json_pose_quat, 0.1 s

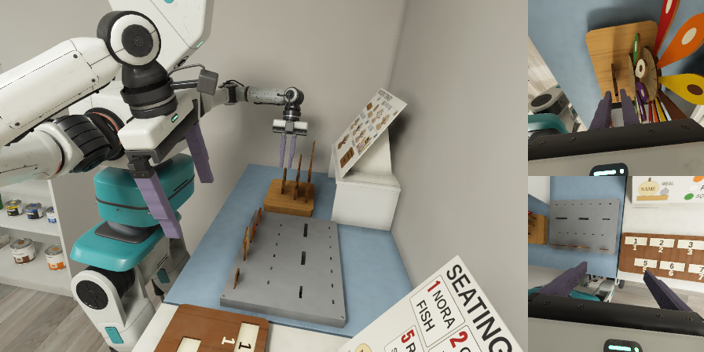R 314 -294 280, 17 25 -95, 3 -97 -25, 128. L 374 382 117, 2 -33 -94, 100 7 0, 20. Base. Camera 529 -724 531, -19 90 -39, 97 24 7
{"right": {"position": [0.314, -0.294, 0.280], "rotation": [0.129, -0.988, -0.002, -0.086], "gripper": 0.128}, "left": {"position": [0.374, 0.382, 0.117], "rotation": [0.124, 0.674, 0.719, -0.114], "gripper": 0.020}, "base": [0.000, 0.000, 0.000]}

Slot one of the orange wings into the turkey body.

{"left": {"position": [0.371, 0.362, 0.127], "rotation": [0.112, 0.676, 0.721, -0.104]}}
